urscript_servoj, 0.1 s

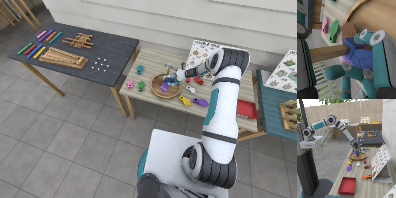R joints 1 62 84 -111 -57 -103, 663 183 844, 6 78 -62, -63 -45 -64, 93, tips 0 -107 139, 35 -12 147, -12 -17 93, -22 30 147, -97 -32 140. Torso joints 721. Camera 7 202 1649, 47 11 -88, 23 -97 0
servoj([0.0258, 1.0884, 1.4701, -1.9408, -1.0030, -1.8046])
rq_move(104)
set_thumb([0.000, -0.107, 0.139])
set_index([0.035, -0.012, 0.147])
set_middle([-0.012, -0.017, 0.093])
set_ring([-0.022, 0.030, 0.147])
set_little([-0.097, -0.032, 0.140])
set_torso([0.721])

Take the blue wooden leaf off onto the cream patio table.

servoj([0.0104, 1.1127, 1.4544, -1.9222, -0.9908, -1.8118])
set_thumb([0.000, -0.106, 0.139])
